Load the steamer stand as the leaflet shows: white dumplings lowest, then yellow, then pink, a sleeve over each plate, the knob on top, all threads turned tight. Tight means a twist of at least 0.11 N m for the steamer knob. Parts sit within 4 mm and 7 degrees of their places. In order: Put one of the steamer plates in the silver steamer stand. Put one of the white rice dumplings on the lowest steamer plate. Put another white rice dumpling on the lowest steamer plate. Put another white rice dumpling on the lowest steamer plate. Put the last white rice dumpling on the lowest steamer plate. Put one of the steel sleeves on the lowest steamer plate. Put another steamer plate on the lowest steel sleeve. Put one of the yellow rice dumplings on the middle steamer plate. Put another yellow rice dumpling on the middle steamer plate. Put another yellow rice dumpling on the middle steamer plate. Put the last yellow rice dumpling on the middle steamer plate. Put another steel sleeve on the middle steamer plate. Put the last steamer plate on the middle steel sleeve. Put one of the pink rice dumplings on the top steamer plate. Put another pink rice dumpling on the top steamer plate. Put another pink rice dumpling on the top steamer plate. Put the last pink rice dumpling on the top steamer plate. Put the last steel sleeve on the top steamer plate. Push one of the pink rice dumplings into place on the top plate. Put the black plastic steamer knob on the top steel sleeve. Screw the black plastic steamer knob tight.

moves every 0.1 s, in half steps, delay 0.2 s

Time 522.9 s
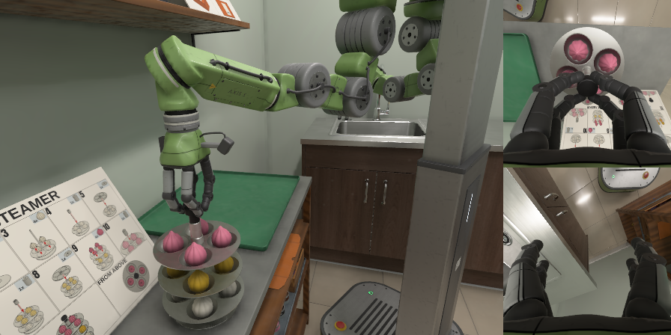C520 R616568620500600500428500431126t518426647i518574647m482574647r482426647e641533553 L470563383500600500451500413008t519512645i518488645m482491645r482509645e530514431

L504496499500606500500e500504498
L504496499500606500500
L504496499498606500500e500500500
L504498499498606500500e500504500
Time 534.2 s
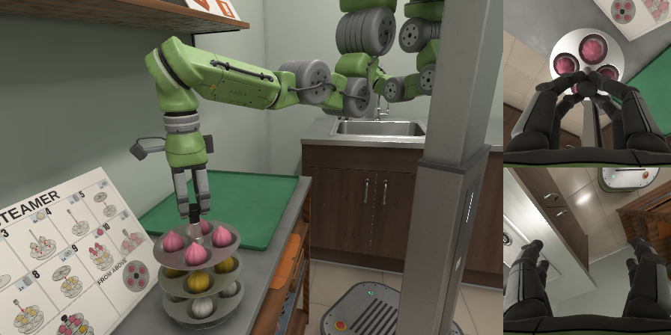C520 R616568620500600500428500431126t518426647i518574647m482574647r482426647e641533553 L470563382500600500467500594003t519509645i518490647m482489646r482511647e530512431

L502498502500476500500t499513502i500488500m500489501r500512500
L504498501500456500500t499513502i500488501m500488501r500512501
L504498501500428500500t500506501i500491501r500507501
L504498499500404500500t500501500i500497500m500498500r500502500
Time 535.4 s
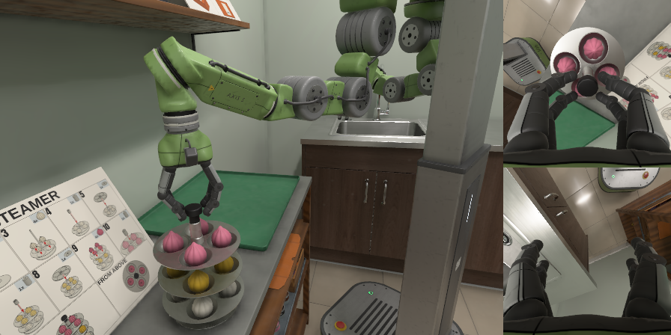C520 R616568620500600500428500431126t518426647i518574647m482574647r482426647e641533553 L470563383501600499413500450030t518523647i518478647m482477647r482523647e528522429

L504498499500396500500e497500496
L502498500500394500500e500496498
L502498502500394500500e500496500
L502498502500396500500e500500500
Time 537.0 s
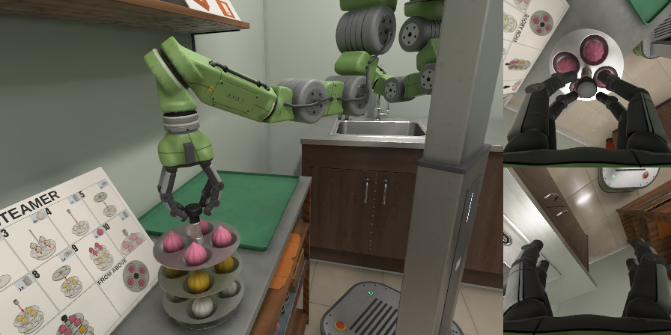C520 R616568620500600500428500431126t518426647i518574647m482574647r482426647e641533553 L470563383501600500583499555030t518523647i518478647m482478647r482523647e527522429

L502498502498468500500
L502498502
hold
hold
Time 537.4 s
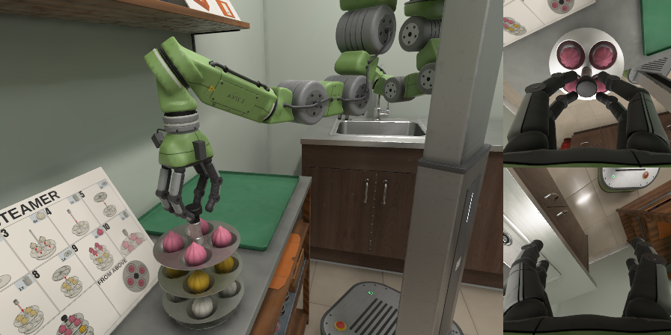C520 R616568620500600500428500431126t518426647i518574647m482574647r482426647e641533553 L470563383501600500565500576030t518523647i518478647m482478647r482523647e527523429

hold
Lt500497500i500503500m500503500r500497500
L504498497t500495500i500505500m500505500r500495500
Lt500495500m500505500
L502498500500504500500t500495500i500505500m500505500r500495500
L502498500500524500500t500495500i500505500m500505500r500495500
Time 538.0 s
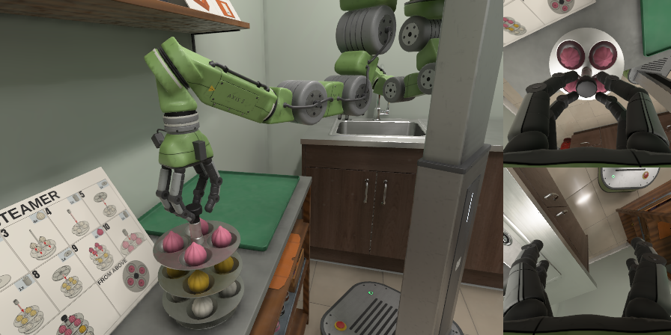C520 R616568620500600500428500431126t518426647i518574647m482574647r482426647e641533553 L470563382501600500565500576023t518519647i518480647m482480647r482520647e527523429

L502498500502550502500t500495500i500505500m500505500r500495500
L504498501502572502500t500495500i500505500m500505500r500495500
L504498499500588500500t500499500i500501500m500501500r500499500
L504498499500596500500t500494497i500510496m500510496r500490496
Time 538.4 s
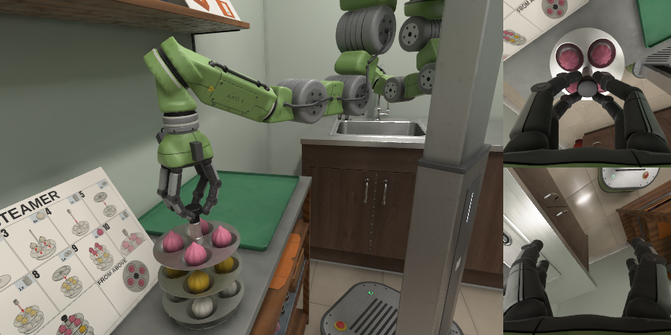C520 R616568620500600500428500431126t518426647i518574647m482574647r482426647e641533553 L470563382500600501583499556013t518514647i518485647m482486647r482515647e528521429

L502498500500598500500t500488494i500519491m500519491r500482491
L502500500500596500500t500484492i500524488m500524488r500476488
L504498499500596502500r500478489
L504496499500596502500i500521489m500521489
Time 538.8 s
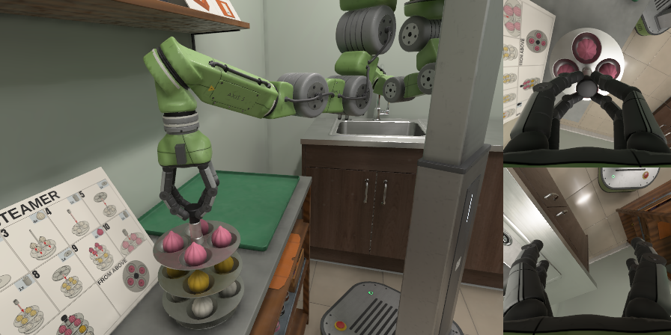C520 R616568620500600500428500431126t518426647i518574647m482574647r482426647e641533553 L470564382501600500599499488007t519511646i518489646m482489646r482512646e528518429

L504496499500598500500
L504498499500598500500
L504498499500596500500e500492502
L504498499500596500500
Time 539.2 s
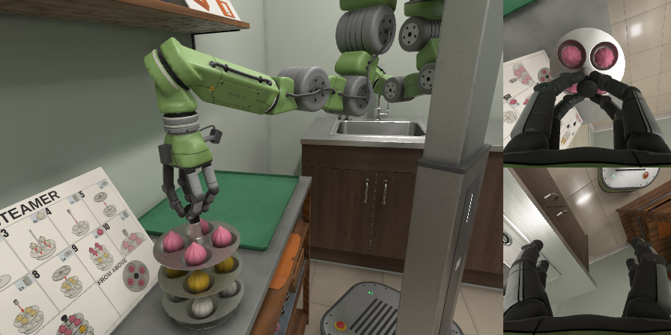C520 R616568620500600500428500431126t518426647i518574647m482574647r482426647e641533553 L470564382501600500565500424006t519511645i518489645m482489645r482512645e529514430

L504498499500594500500e500498500
L504498499500576502500
L504498499500558500500e500502498
L504498499500552500500
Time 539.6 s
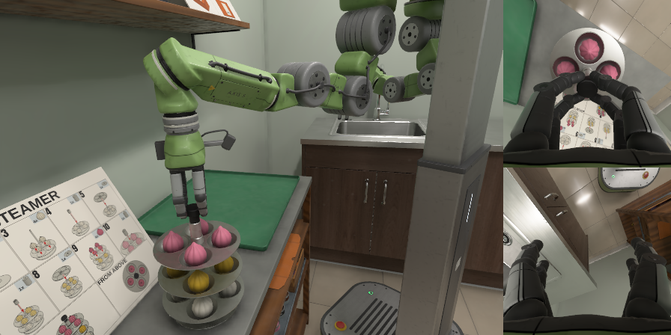C520 R616568620500600500428500431126t518426647i518574647m482574647r482426647e641533553 L470564382500600500494500400006t519510645i518489645m482489645r482512645e529514430

L504498499500550500500
L504498499500552500500t499489495i501517492m501517492r501483492e498504498
L504498499500556500500t499491496i501515493m501515493r501485493
L504498499500558500500t499492496i501514494m501514494r501486494
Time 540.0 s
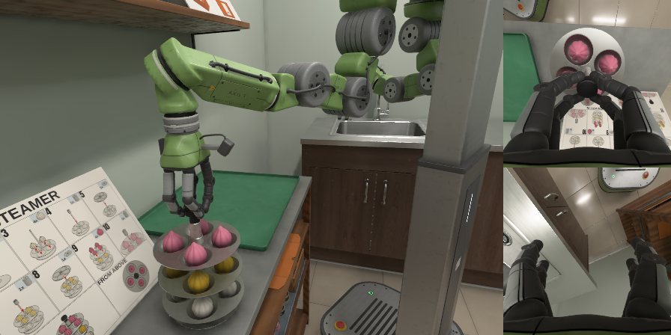C520 R616568620500600500428500431126t518426647i518574647m482574647r482426647e641534553 L470564382501600500456500410006t519510645i518489645m482489645r482512645e529514430

Re500498500 L502498500500556500500t499490495i501516492m501516492r501484492e500502498
L502498500500556502500t499491496i501514494m501514494r501486494
L504498499500556502500m501514493r501486494
L504498499500546500500i501514493m501514493r501486494e500498498
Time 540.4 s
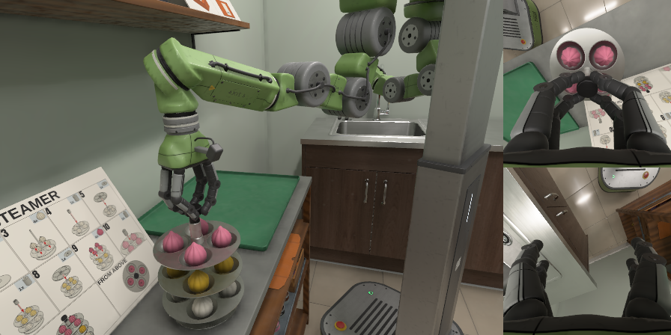C520 R616568620500600500428500431126t518426647i518574647m482574647r482426647e641533553 L470564382500600500422500437006t519511645i518489646m482489646r482512645e529514430

L502498500500532500500t499490496i501515493m501515493r501485493
L502498500500516500500t499489495i501518492m501518492r501482492
Lt499491496i501516493m501516493r501485494
Li501514493m501514493r501486494
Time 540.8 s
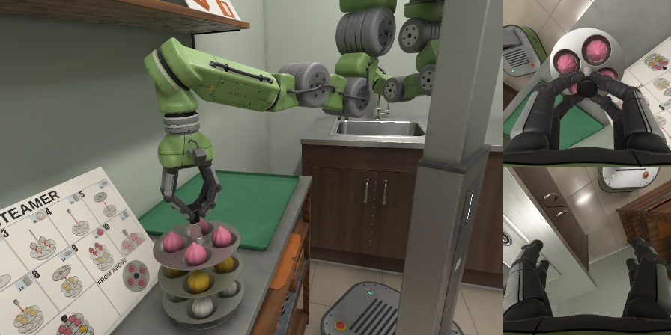C520 R616568620500600500428500431126t518426647i518574647m482574647r482426647e641533553 L470564382500600500409500458007t519511645i518489645m482489646r482512645e529514430

Li501514493m501514493r501486494
Li501514493m501514493r501486494
hold
L504498499500504500500i501515494m501515494r501486494
L504498499500522500500e498506498
L502498500500542500500i501514494m501515494r501486494
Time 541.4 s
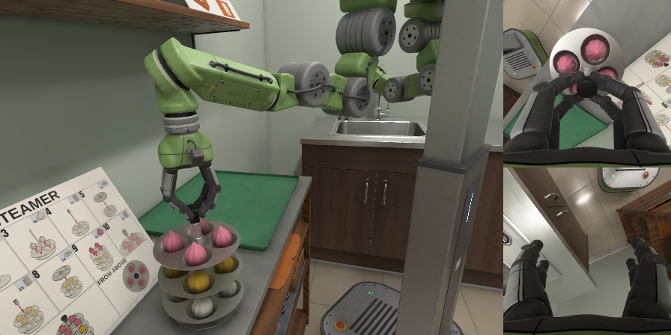C520 R616568620500600500428500431126t518426647i518574647m482574647r482426647e641533553 L470564382500600500408500460007t519511645i518488645m482489645r482512645e529514430

Re500498500 L502498500500554500500i501515493m501515493r501486494e500502498
L504498499500556500500i501515493m501515493r501486494
L504498499500546500500i501515493m501515493r501486494e500506498
L502498500500532500500i501515493m501514493r501486494
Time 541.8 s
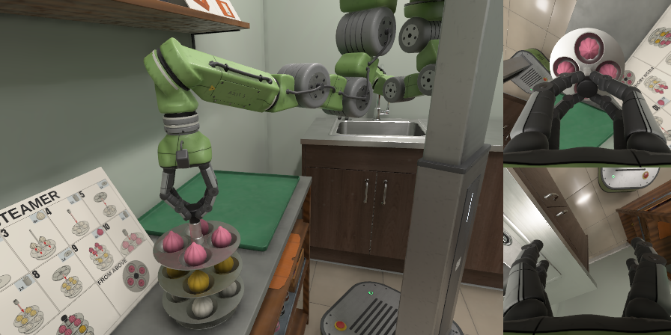C520 R616568620500600500428500431126t518426647i518574647m482574647r482426647e641533553 L470564382501600500400501496007t519511645i518488645m482489646r482512645e529514430

L502498500500518500500i501514493m501514493r501486494
Li501515493m501515493r501486494
Li501515493m501514493r501486494
Li501514494m501514494r501486494
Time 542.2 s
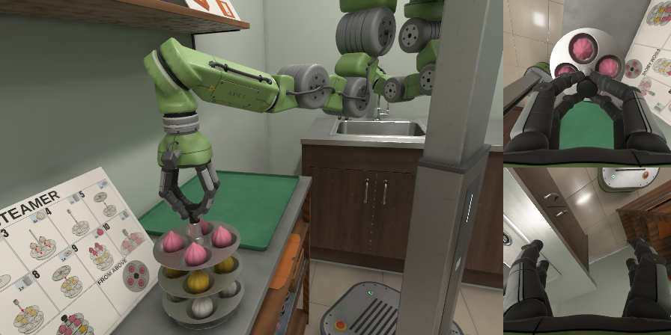C520 R616568620500600500428500431126t518426647i518574647m482574647r482426647e641533553 L470564382501600500401501512007t519511645i518489645m482489645r482512645e529515430

Li501516493m501516493r501485493
Lt499489495i501518492m501518492r501482492
L504498499500504502500t499491496i502514493m502515493r502486494
L504498499500522502500t499490495i502517492m502517492r502484493
L502498500500542500500t499492496i502514493m502514493r502486494
L502498500500552500500i502514494m502514493r502486494e498500498
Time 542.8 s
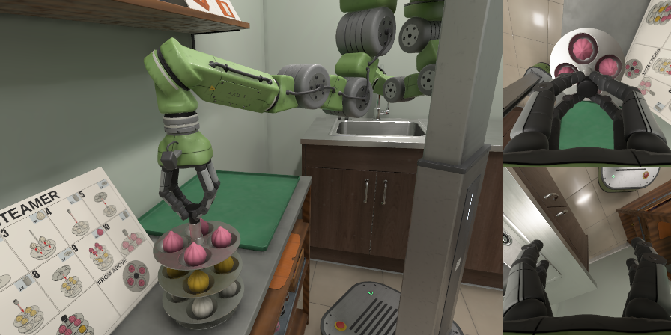C520 R616568620500600500428500431126t518426647i518574647m482574647r482426647e641533553 L470564382500600500402500519006t519511645i518489645m482489645r482512645e529515430

L502498500500554500500t499491496i502516493m502516493r502485493
L502498500500546500500i502515494m502514494r502486494
Re500498500 L502498500500532500500t499490496i502517493m502517493r502484493e500502498
L504498499500516500500t499491496i502516493m502516493r502485493
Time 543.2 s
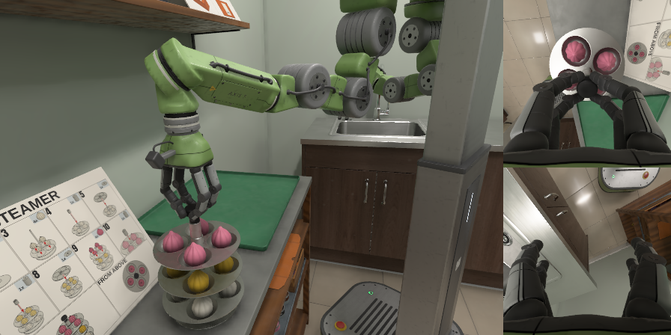C520 R616568620500600500428500431126t518426647i518574647m482574647r482426647e641534553 L470564382500600500416500554007t519511645i518488645m482489645r482512645e529514430

L504498499500506500500t499489495i502518491m502518491r502483492
Lt499488494i502520490m502520490r502480490
Lt499487494i502521489m502521489r502479490
Li502521490m502521490r502479490
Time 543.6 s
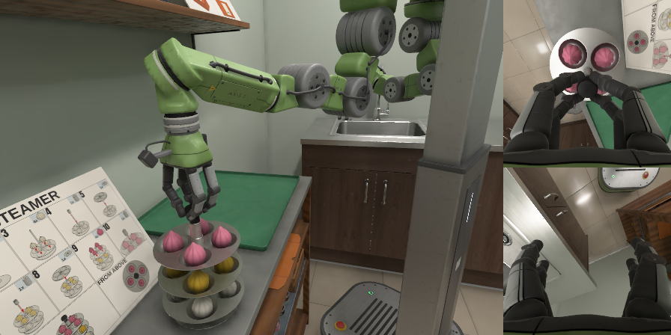C520 R616568620500600500428500431126t518426647i518574647m482574647r482426647e641533553 L470564382500600500420500560006t519510645i518489645m482490645r482512645e529514430

Li502521490m502520490r502479490
Li502521490m502520490r502479490
Lt498487494i502521490m502520490r502479490
Li502521490m502520490r502479490
Li502521490m502520490r502479490
Li502521490m502520490r502479490
Li502521490m502520490r502479490
Li502521490m502520490r502479490
Li502521490m502520490r502479490
L504498499500512500500i502521490m502520490r502479490
L504498499500532500500i502521490m502520490r502479490
L502498500500546500500i502521490m502520490r502479490e498504498
L502498500500554500500i502520490m502520490r502479490
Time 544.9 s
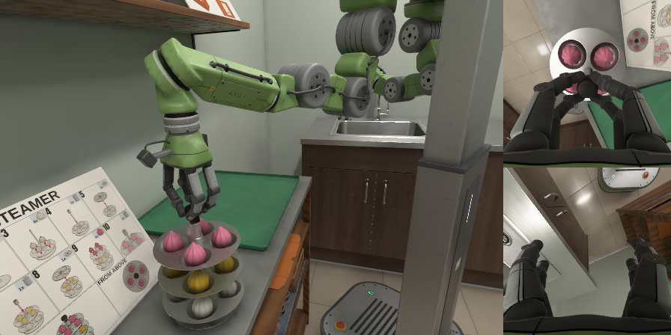C520 R616568620500600500428500431126t518426647i518574647m482574647r482426647e641533553 L470564382500600500427500568006t519511645i518489645m482490645r482512645e529514430

L504498499500550500500i502521490m502520490r502479490
L504498499500538500500i502521490m502520490r502479490
L504498499500524500500i502521490m502520490r502479490
Li502521490m502520490r502478490
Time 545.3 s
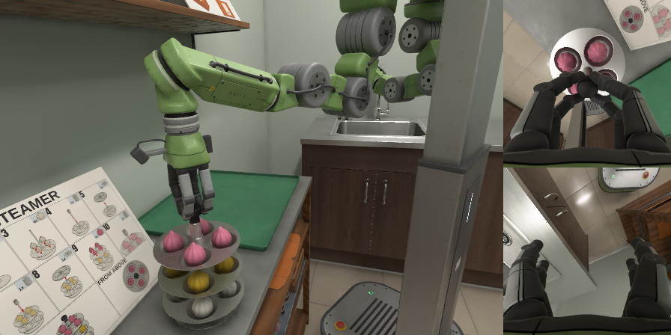C520 R616568620500600500428500431126t518426647i518574647m482574647r482426647e641534553 L470564382500600500455500589006t519510645i518489645m482490645r482512645e529514430

Li502521489m502519490r502478489
L502498500500502500500t499487493m500520489
hold
Lt499486493i500522489
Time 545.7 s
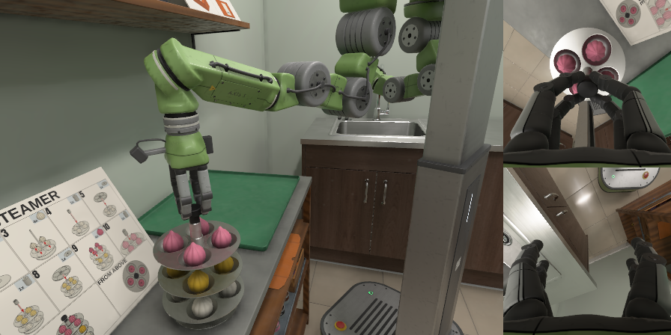C520 R616568620500600500428500431126t518426647i518574647m482574647r482426647e641534553 L470564382501600500459500591005t519510645i518489645m482490645r482512645e529513430

hold
Lt499488495i500519491m500518491r500481491
L502498500502498502500t499498498i500507496m500506496r500492496
Lt499509501i500493501m500492501r500506501
L502498500500498500500t499512501i500489501m500487501r500510501
L502498500500486500500t499513502i500488502m500486502r500511502
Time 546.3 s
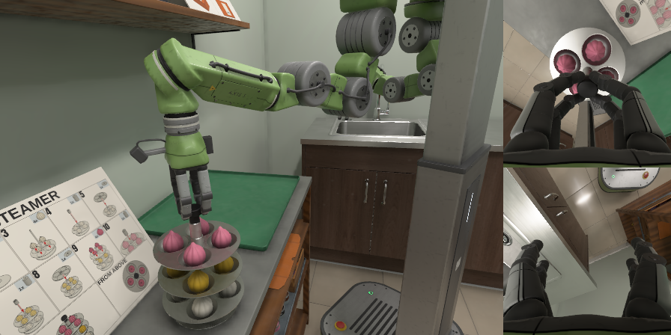C520 R616568620500600500428500431126t518426647i518574647m482574647r482426647e641534553 L470564382500600501458499591008t520512645i518488645m482489645r482513645e529513430

L502498502500466500500i500491501m500489501r500510501
L504498501500440500500t500502501i500497501m500496501r500504501
L504496501500414500500m500500501r500500499
L504498499500398500500i500501500m500501500r500498500
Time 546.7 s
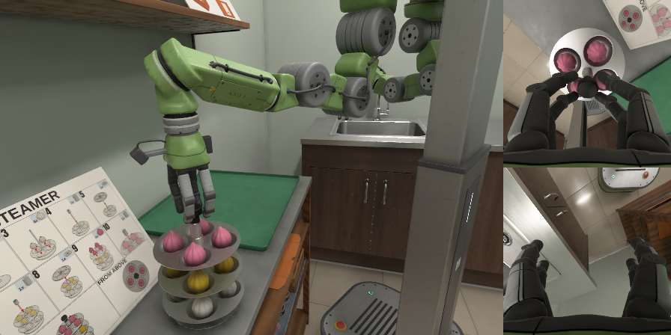C520 R616568620500600500428500431126t518426647i518574647m482574647r482426647e641534553 L470564382500600501436500577032t519524647i518477647m482476647r482524647e529515430

L504498499500392500500
L502498502500390500500
L502498502500390498500
L502498502502390498500
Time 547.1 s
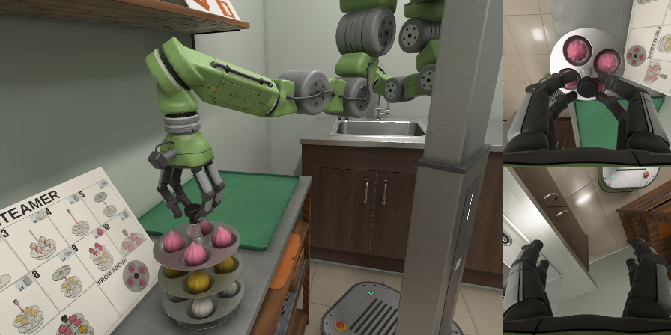C520 R616568620500600500428500431126t518426647i518574647m482574647r482426647e641534553 L470564382499600500400499507030t519523647i518477647m482477647r482523647e529520429

L502496502500390500500
L504496499500404500500e498506500
L504498499500426500500
L502496500500454500500
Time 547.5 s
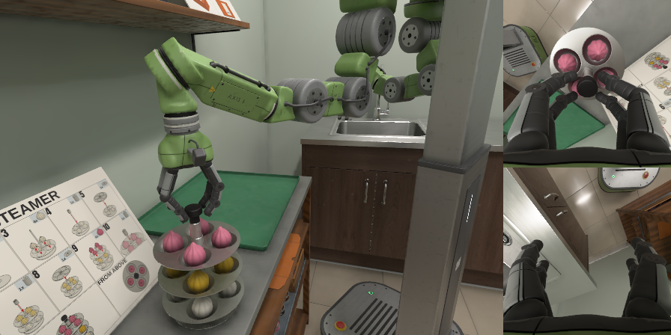C520 R616568620500600500428500431126t518426647i518574647m482574647r482426647e641533553 L470564382500600500421500439030t519523647i518478647m482477647r482522647e528523429

L502498502500480500500
hold
hold
hold
